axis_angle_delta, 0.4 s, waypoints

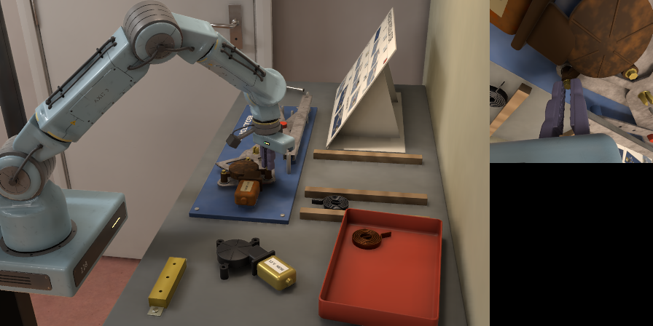R 535 283 55, 0 0 -100, -82 58 0, 8. Base. Camera 768 -1007 727, -19 87 -46, 98 20 -4

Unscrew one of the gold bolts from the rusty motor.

position: 0.0 -0.4 0.0; rotation: 0.00 0.00 1.00 50.3; gripper: 0.0
